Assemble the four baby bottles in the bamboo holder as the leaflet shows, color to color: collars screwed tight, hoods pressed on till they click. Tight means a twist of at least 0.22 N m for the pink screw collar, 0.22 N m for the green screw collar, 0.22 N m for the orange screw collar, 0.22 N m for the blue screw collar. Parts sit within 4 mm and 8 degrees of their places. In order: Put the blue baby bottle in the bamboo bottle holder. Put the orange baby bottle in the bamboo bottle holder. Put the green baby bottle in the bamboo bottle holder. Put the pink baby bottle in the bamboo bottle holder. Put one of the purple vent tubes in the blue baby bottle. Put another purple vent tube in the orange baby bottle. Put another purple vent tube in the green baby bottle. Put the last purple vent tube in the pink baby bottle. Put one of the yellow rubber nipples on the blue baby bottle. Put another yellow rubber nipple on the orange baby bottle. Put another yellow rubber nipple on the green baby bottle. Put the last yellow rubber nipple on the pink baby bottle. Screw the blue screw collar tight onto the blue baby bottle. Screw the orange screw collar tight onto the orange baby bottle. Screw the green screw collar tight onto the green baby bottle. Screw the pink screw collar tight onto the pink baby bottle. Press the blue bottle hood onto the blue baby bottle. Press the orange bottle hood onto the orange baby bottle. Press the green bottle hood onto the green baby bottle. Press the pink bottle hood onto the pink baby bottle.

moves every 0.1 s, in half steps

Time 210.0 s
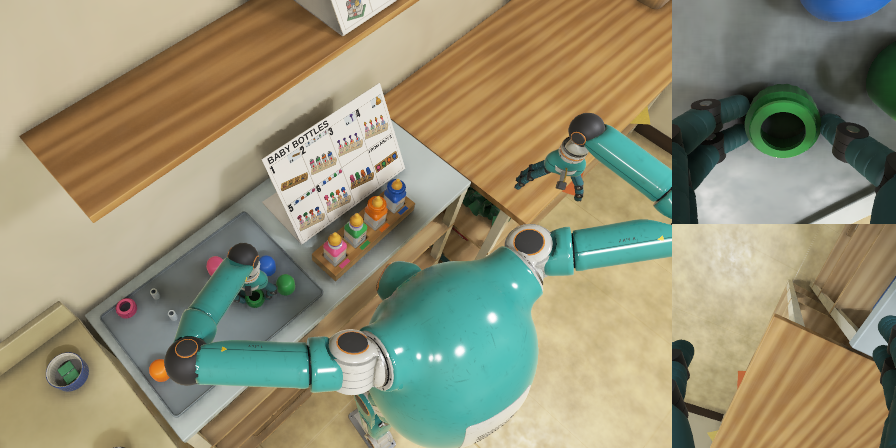C560 R640794444500600500404500529126t500425646i512574647m488574647e690747389 L454858398500600500600500499048t500533645i512468647m488468646e433776329

Lt500499500i500501500m500500501
Lt500490498i500507499m500507499
Lt500479494i500515496m500515496
Lt500472491i500521494m500521494
Lt500474491i500521494m500521494
L500498500t500473491i500522494m500522494
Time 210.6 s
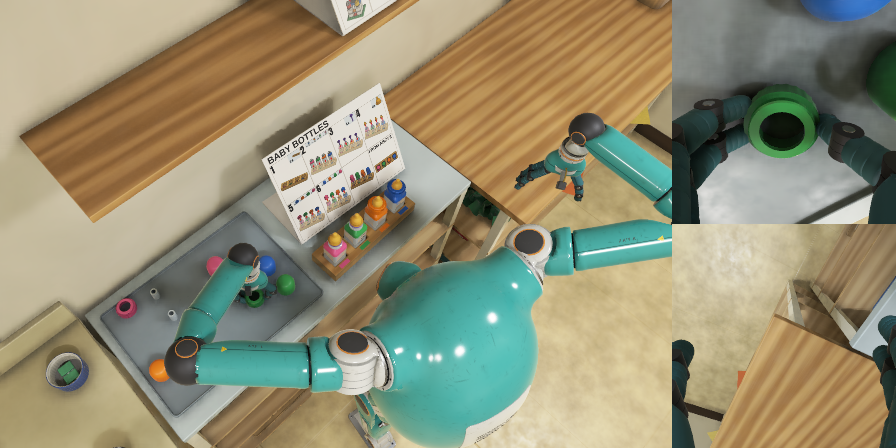C560 R640794444500600500404500529126t500425646i512574647m488574647e690747389 L454858398500600500600500499043t500530645i512470646m488470646e433776329

L500484500
L500464500500498500500
L504438504500494500500
L513418509500486500500
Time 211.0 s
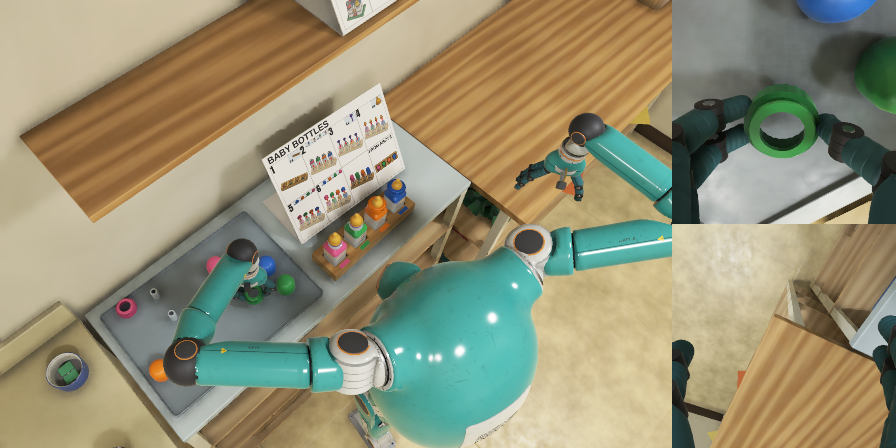C560 R640794444500600500404500529126t500425646i512574647m488574647e690747389 L454850399500600500600500502043t500530645i512470646m488470646e434773328

L533418521500468500500
L551428535497450499500
L562436543497440499500
L568440546500434500500e507478563
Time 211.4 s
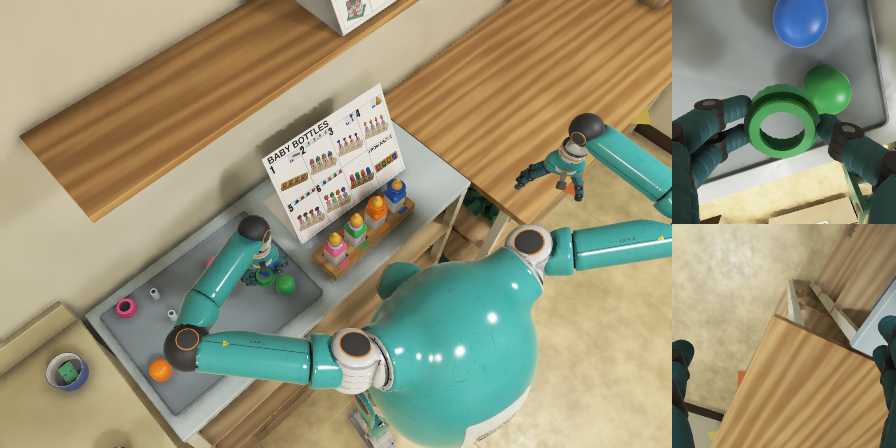C560 R640794444500600500404500529126t500425646i512574647m488574647e690747389 L462835404500600500596500529043t500530645i512470646m488470646e434768336

L570444545500432500500
L568442546499430498500
L568442546499430498500
L568444546498432501500
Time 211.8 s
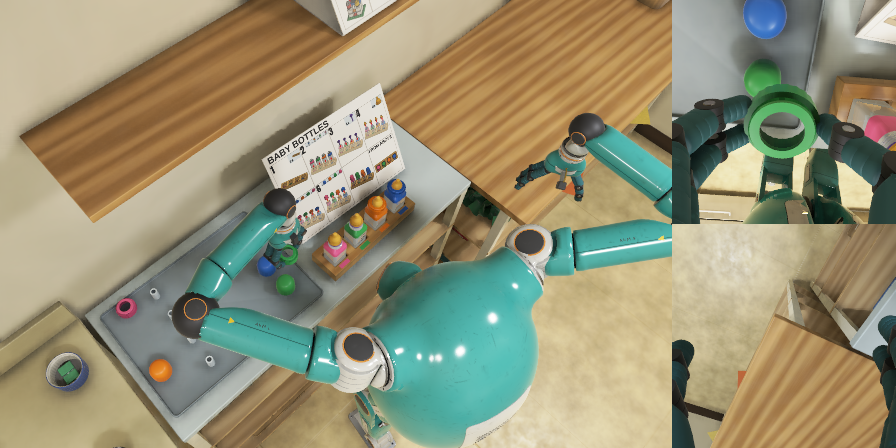C560 R640794444500600500404501529126t500425646i512574647m488574647e690747390 L479821415500600500564500577043t500530645i512470646m488470646e438763351

L570452545498432501500
L570462545499432498500
L570476545499432498500e536474567
L568490546500434500500
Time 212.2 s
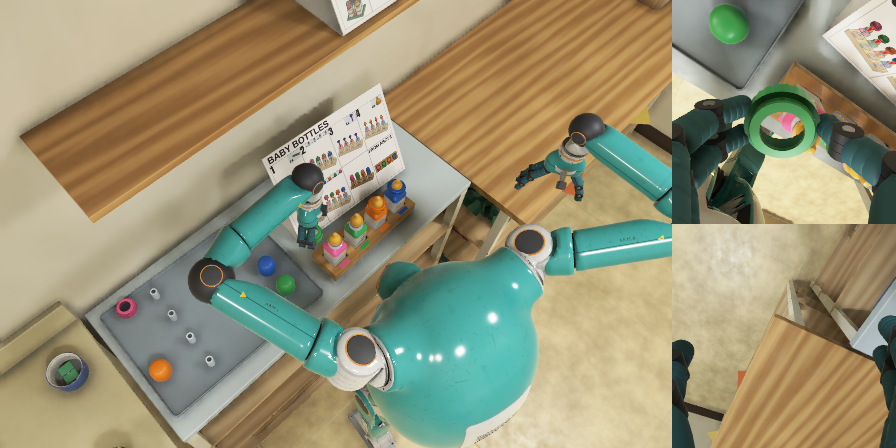C560 R640794444500600500404501529126t500425646i512574647m488574647e690747390 L494812424500600500517500598043t500530645i512470646m488470646e445757367

L568496546500432500500
L570498545500432500500
L570498545500432500500
L570500545500432500500
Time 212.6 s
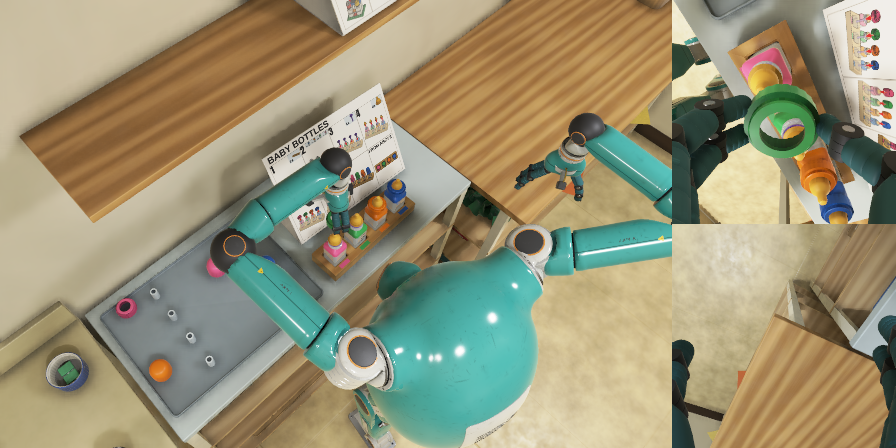C560 R640794444500600500404500529126t500425646i512574647m488574647e690747389 L509812434500600500467500594043t500530645i512470646m488470646e456754381

L560504539498440501500
L550508533500450500500
L534514523500464500500
L521520514500478500500
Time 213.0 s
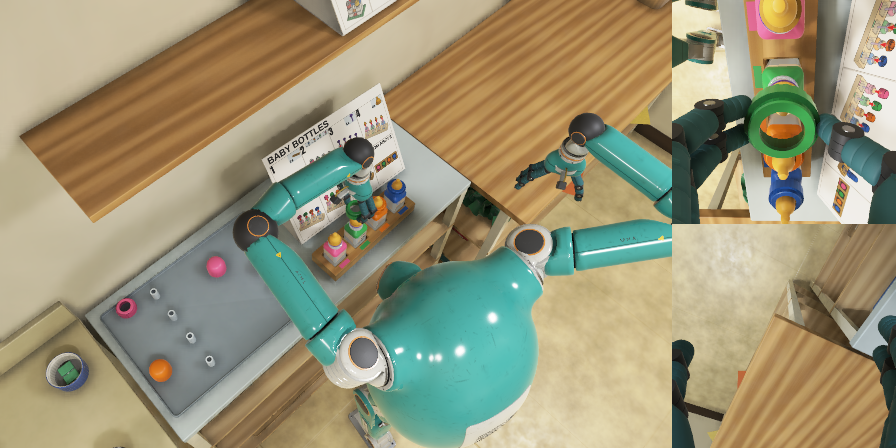C560 R640794444500600500404500529126t500425646i512574647m488574647e690747389 L521814441499600500434500575043t500530645i512470646m488470646e465753390

L510514506502490499500
L503506501
hold
hold
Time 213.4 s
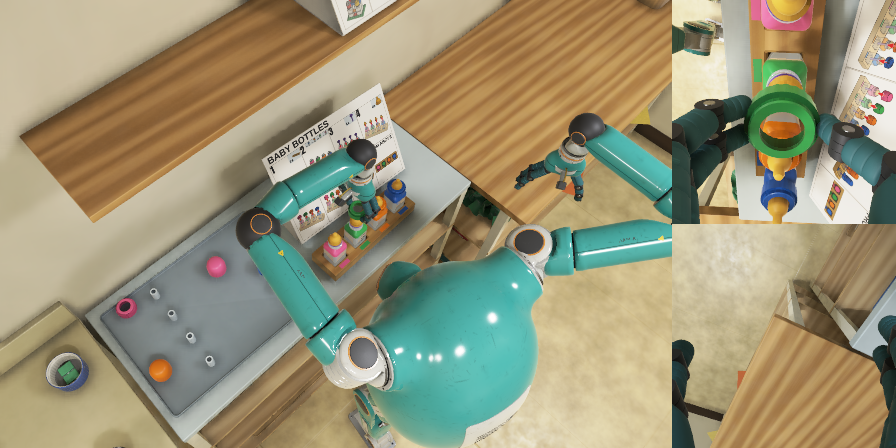C560 R640794444500600500404500529126t500425646i512574647m488574647e690747389 L522815442500600501431499572043t500530645i512470646m488470646e466754391

L496512500
L492526497
L494542496
L497548499
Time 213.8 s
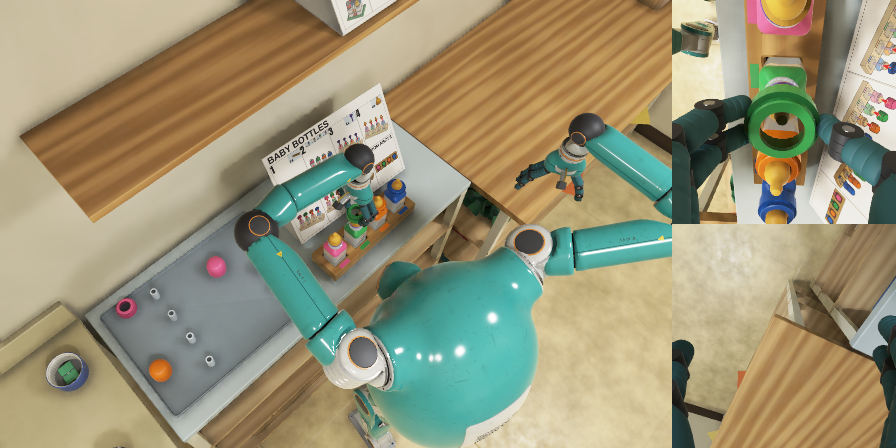C560 R640794444500600500404500529126t500425646i512574647m488574647e690747389 L521819442500600501431499572043t500530645i512470646m488470646e465757391

L500546500
L500536500
L501526502
L500520500
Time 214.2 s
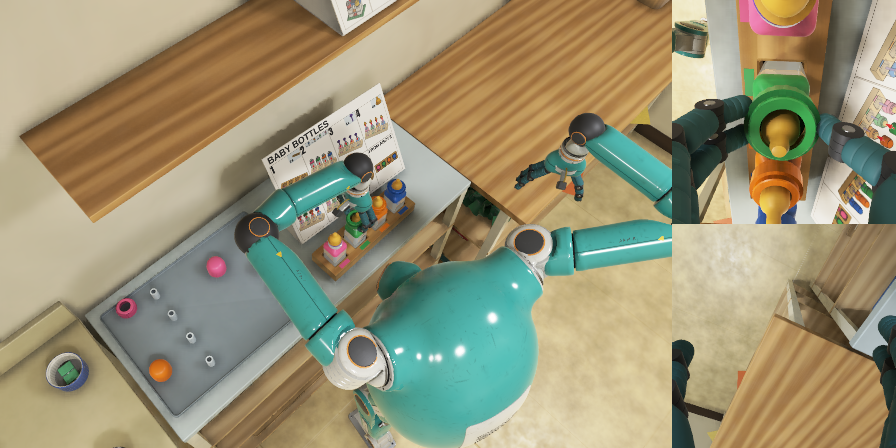C560 R640794444500600500404500529126t500425646i512574647m488574647e690747389 L521828442500600501431499572043t500530645i512470646m488470646e464760392

L499518498
hold
hold
hold
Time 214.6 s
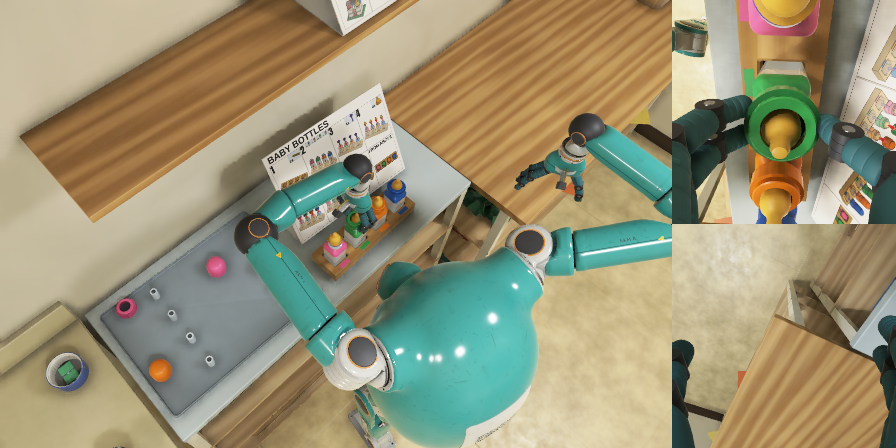C560 R640794444500600500404501529126t500425646i512574647m488574647e690747390 L521829442501600501431500572043t500530645i512470646m488470646e464761392

hold
L500500500501526502500
L500500500500550500500
L499500503500558500500
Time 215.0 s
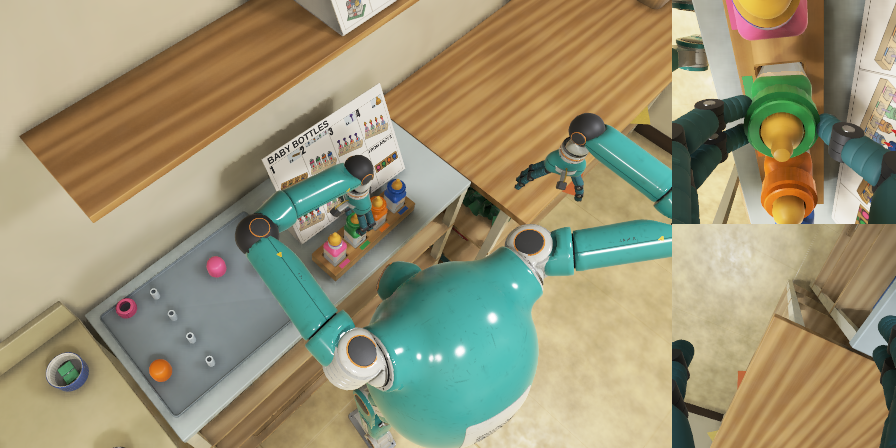C560 R640794444500600500404500529126t500425646i512574647m488574647e690747389 L521830442500600501441499581043t500530645i512470646m488470646e464762393

L499500503502560499500
L501500502502562499500
L500500500502556499500
L500500500500534500500e502498499
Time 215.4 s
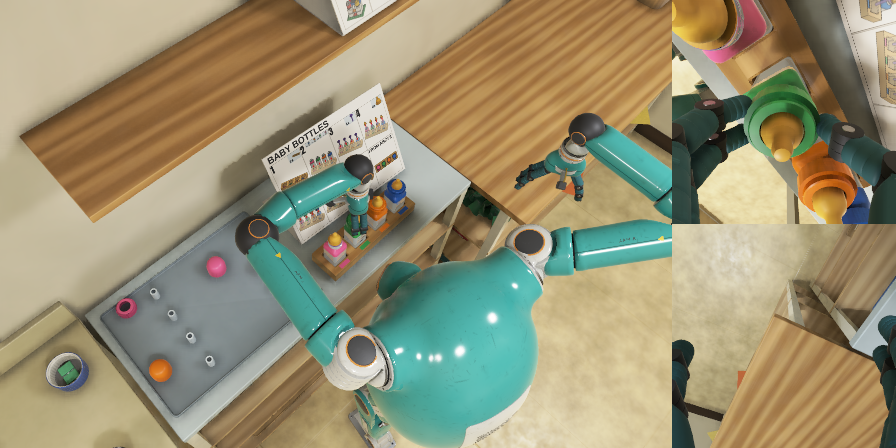C560 R640794444500600500404500529126t500425646i512574647m488574647e690747389 L521830442500600500482500598043t500530645i512470646m488470646e464764393

L500500500500512500500
hold
L500502500
hold
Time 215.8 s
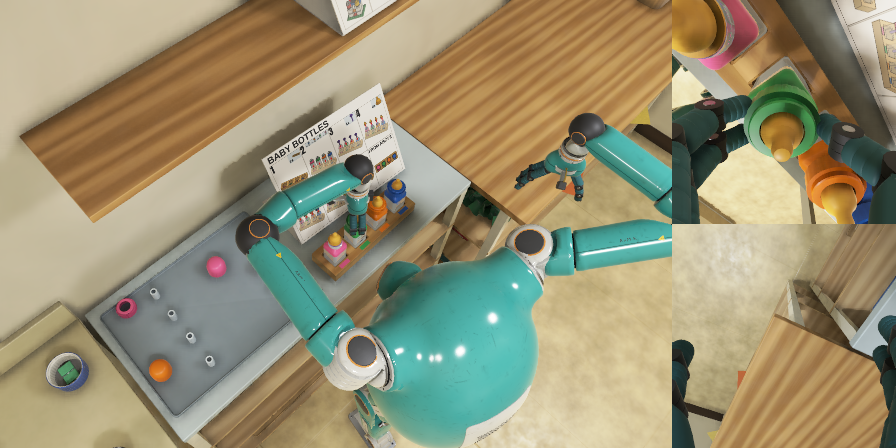C560 R640794444500600500404500529126t500425646i512574647m488574647e690747390 L521830442500600500492500600043t500530645i512470646m488470646e464764393

L500500500500532500500
L501502502502580499500
L501502502502608499500
L501502502502616499500
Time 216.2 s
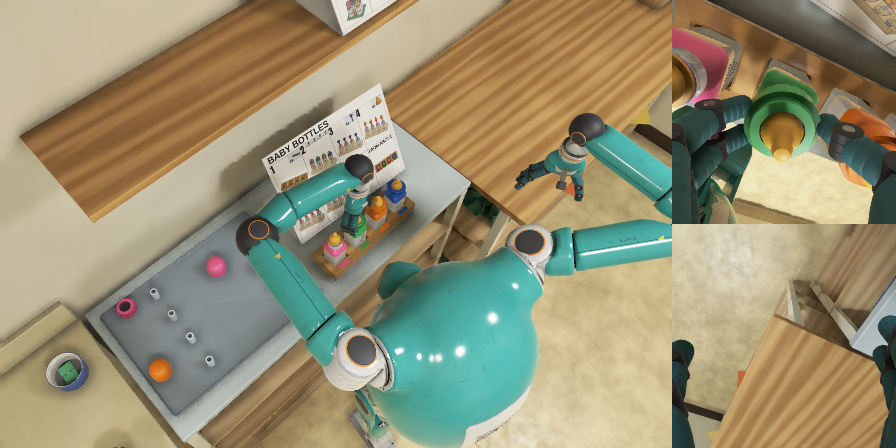C560 R640794444500600500404500529126t500425646i512574647m488574647e690747390 L521830442500600500551500586043t500530645i512470646m488470646e464766393

L501502502501618497500
L502502499501616497500
L502502499502618499500
L502502499502618499500e501504502
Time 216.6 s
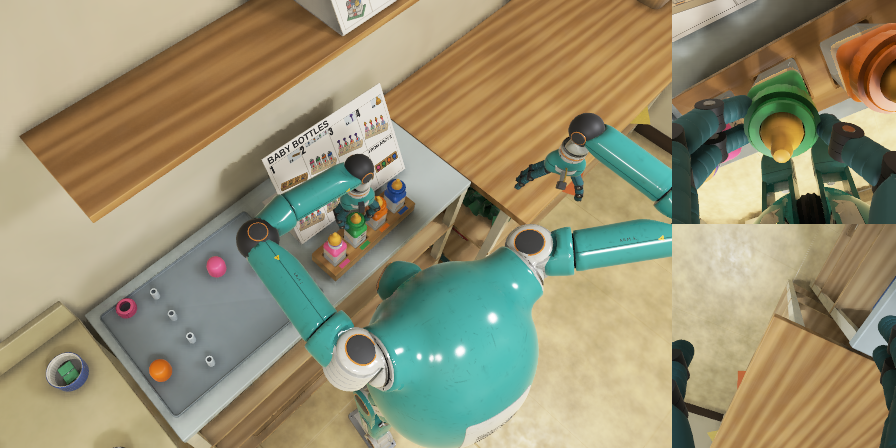C560 R640794444500600500404500529126t500425646i512574647m488574647e690747390 L522830442500600500599500514043t500530645i512470646m488470646e464769394

L501502497502612499500
L499502498502604499500
L499502498502602499500
L499502498502600499500
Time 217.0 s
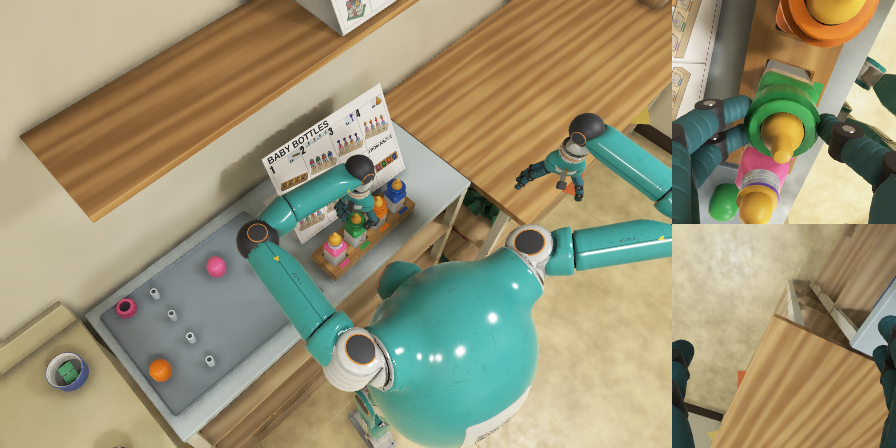C560 R640794444500600500404500529126t500425646i512574647m488574647e690747389 L522830442500600500580500439043t500530645i512470646m488470646e464770394

L499500498502600499500
L499500498502600499500
L499502498502600499500
L499502498502602499500
